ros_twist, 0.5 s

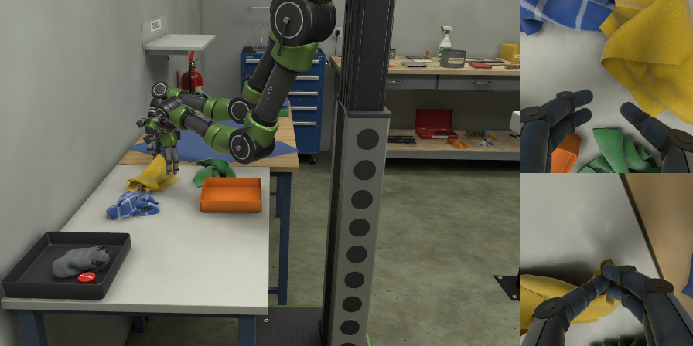R 582 -345 67, 0 0 -100, -38 -92 0, 0, tips 0 -5 145, 12 4 147, -12 5 147. L 497 -164 84, 0 0 -100, 39 -92 0, 30, tips 0 24 146, 12 -23 147, -12 -23 147. Base. Camera 180 1397 686, 0 -93 -37, -100 -1 1

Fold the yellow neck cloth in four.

right_twist: {linear: {x: 0.060, y: 0.001, z: 0.011}, angular: {x: 0.00, y: -0.01, z: -0.06}}
right_gripper: {position: 0.000}
right_thumb: {thumb_x: 0.000, thumb_y: 0.000, thumb_z: 0.000}
right_index: {index_x: 0.000, index_y: 0.000, index_z: 0.000}
right_middle: {middle_x: 0.000, middle_y: 0.000, middle_z: 0.000}
left_twist: {linear: {x: 0.011, y: -0.086, z: -0.030}, angular: {x: 0.00, y: -0.01, z: -0.27}}
left_gripper: {position: 0.030}
left_thumb: {thumb_x: 0.000, thumb_y: 0.000, thumb_z: 0.000}
left_index: {index_x: 0.000, index_y: 0.000, index_z: 0.000}
left_middle: {middle_x: 0.000, middle_y: 0.000, middle_z: 0.000}
cmd_vel: {linear: {x: 0.000, y: 0.000}, angular: {z: 0.000}}
